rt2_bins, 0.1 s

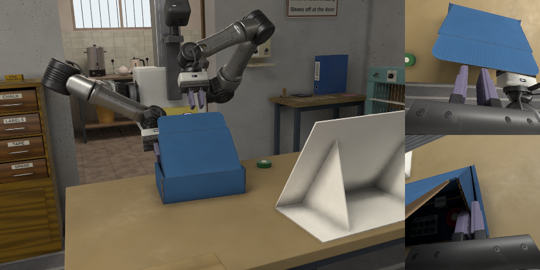R 543 -150 104, 86 -5 -50, -9 -99 -6, 2. L 487 -10 247, 50 -1 -87, -4 -100 0, 18. Base. Camera 1599 -323 431, -93 27 -24, 29 96 -3

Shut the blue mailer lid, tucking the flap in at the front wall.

0 128 128 128 128 128 128 255 131 123 126 128 128 128 204 128 128 128
